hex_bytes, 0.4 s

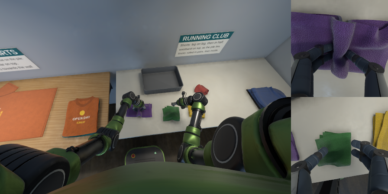R 268 848 390, -3 97 24, 100 4 -5, 51, tips 0 -35 146, 12 34 147, -12 34 147. L -58 954 397, -3 100 0, 100 3 -6, 26, tips 0 21 144, 12 -22 145, -12 -22 145. Base. Camera 1775, 0 87 48, 100 0 0

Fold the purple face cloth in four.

800800800800800800988800800800800800800800800800800800800800800800FFF8007F380E80081980C80081B80F800800800
